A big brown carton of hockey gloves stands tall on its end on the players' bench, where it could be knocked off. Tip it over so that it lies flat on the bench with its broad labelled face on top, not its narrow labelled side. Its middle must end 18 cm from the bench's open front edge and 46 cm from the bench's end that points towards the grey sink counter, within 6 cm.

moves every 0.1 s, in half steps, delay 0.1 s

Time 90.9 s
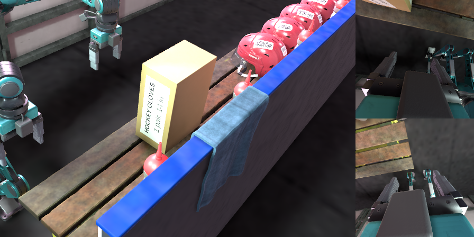C542 R427687407500600500439500421094e360645379 L464695523500600500439500421094e418653580

hold
L507508492499496492500
L514520481496490480500
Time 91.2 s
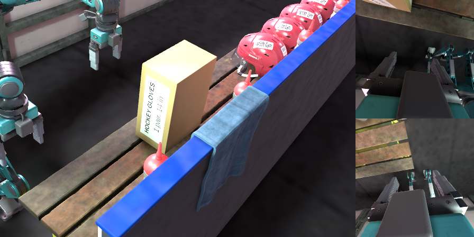C542 R427687407500600500439500421094e360645379 L464695523501600500439500421094e418653580

L518528475494486471500
L520528474495484467500
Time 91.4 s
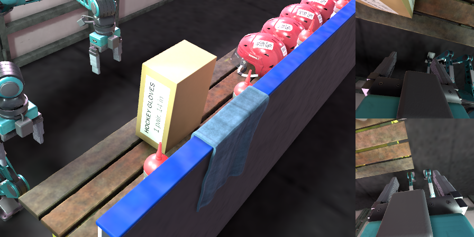C542 R427687407500600500439500421094e360645379 L466698520510599498443504418094e418654580

L520528474495486467500
L520526474494486469500
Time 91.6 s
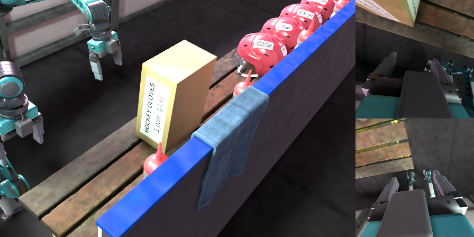C542 R427687407500600500439500421094e360645379 L468701517523597498449510415094e417655581

L520526476494486469500
L520526476494486469500
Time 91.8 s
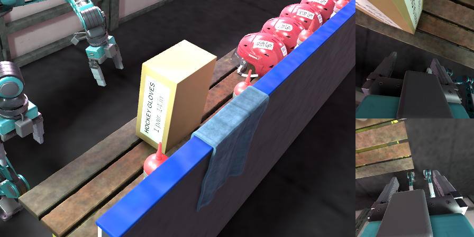C542 R427687407500600500439500421094e360645379 L470704515534594497455514412094e416656581

L520526474494486469500
L520524474494486469500
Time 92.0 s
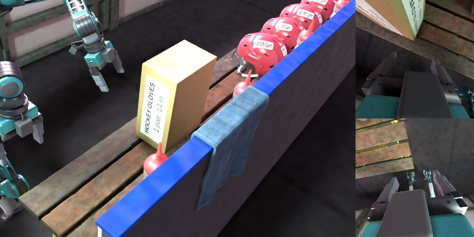C542 R427687407500600500439500421094e360645379 L473707512545589497462517409094e417655580

L520524476492484469500
L522524476492484469500
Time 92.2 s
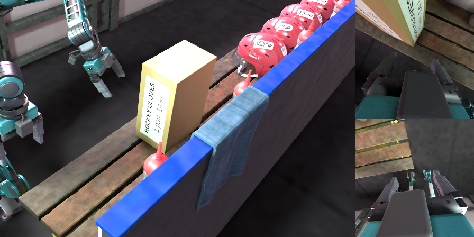C542 R427687407500600500439500421094e360645379 L475709509555583499469519407094e419653579

L524522474494486469500
L524520476495486467500e566426423
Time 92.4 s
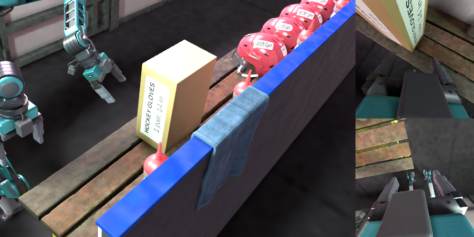C542 R427687407500600500439500421094e360645379 L477712506565576500477520405094e424649576

L528520476495484467500e572428403
L534516475494484469500e565458395
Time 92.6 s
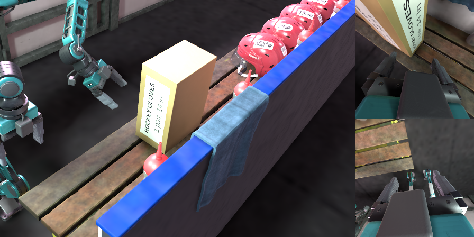C542 R427687407500600500439500421094e360645379 L480714503574567502484521403094e431641567

L537518469492486471500e557480388
L547512464492486471500e550478376
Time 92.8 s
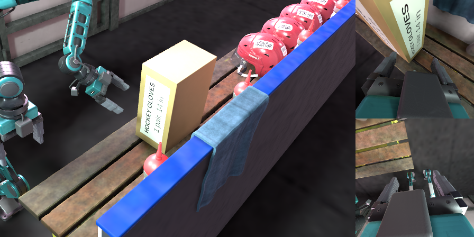C542 R427686407500600500439500421094e360645379 L484717500581559506492520402094e438636556

L553510464494488475500e538468355
L555506468495490482500e519458341
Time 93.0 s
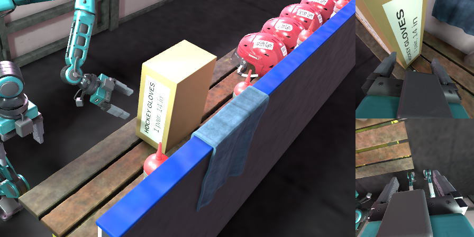C542 R427686407500600500439500421094e360645379 L489718496586550508499518402094e444634542

L546498476497492486500e501462362
L523494488499496492500e496480427
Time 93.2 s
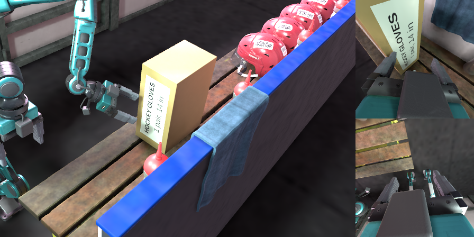C542 R427687406500600500439500421094e360645379 L496718492590543511504516401094e446628517

Le497494482
hold
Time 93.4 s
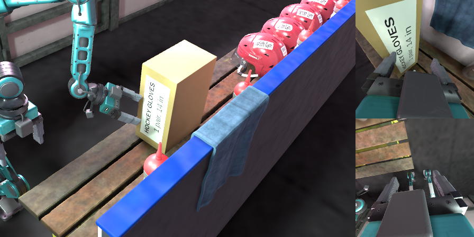C542 R427686407500600500439500421094e360645379 L497718492590542511505516401094e446627515

hold
L511498515e502502528
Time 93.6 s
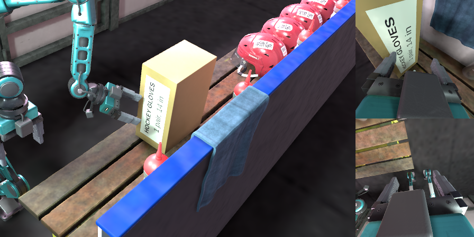C542 R427687406500600500439500421094e360645379 L497718492590542511505516401094e446627515

L522496532e502504552
L511498541504502500500e501510564
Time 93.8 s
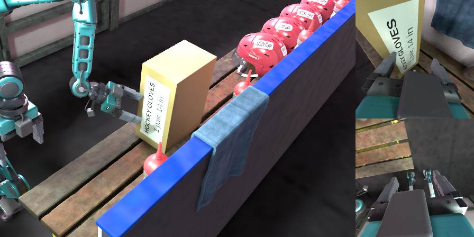C542 R427687406500600500439500421094e360645379 L499718494590542512505516401094e446627517

L492502546510506501500e497506562
L483506561516508501500e494500554
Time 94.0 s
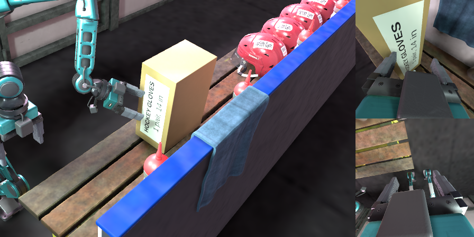C542 R427687406500600500439500421094e360645379 L499718499590542511504518402094e446628524

L478510571520510504500e492494546
L478510580522514504500e489492543
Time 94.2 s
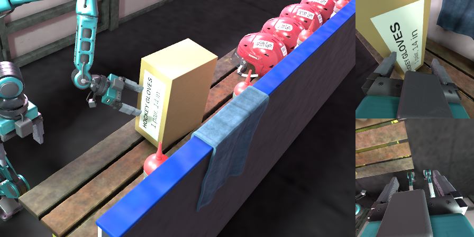C542 R427687406500600500439500421094e360645379 L497718506590542511500525403094e445629530

L479512589524514502500e489490541
L485512591524514502500e483496559
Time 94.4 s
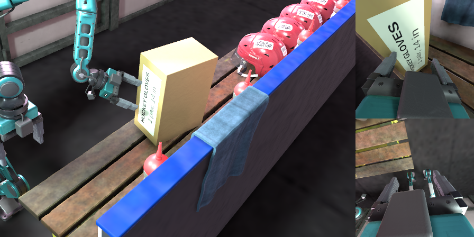C542 R427687407500600500439500421094e360645379 L494719515590542509494533406093e444628534

L491510594524512504500e479498565
L497512594524512504500e477498562
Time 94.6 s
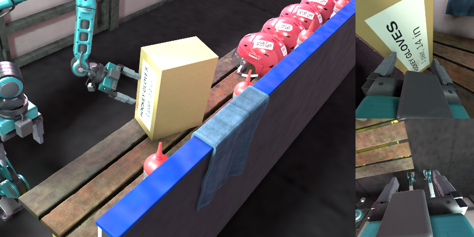C542 R427687407500600500439500421094e360645379 L492720525591542509490542410094e443627540

L503512593524514504500e475498558
L509510593524514504500e481496539
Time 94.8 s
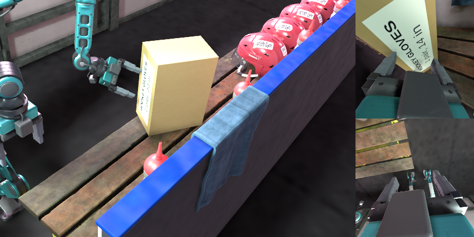C542 R427686406500600500439500421094e360645379 L492721535590542508485550415094e440627547

L515510591524512504500e481498535
L523510590522512504500e486502527
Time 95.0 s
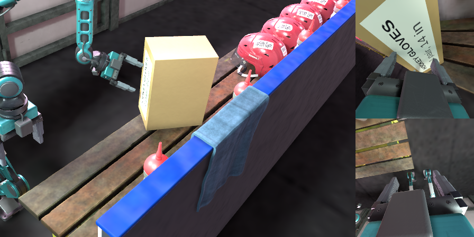C542 R427687406500600500439500421094e360645379 L493722545591542507480558421094e438627552

L527510588522514504500e493506515
L533510587524514504500e497510510
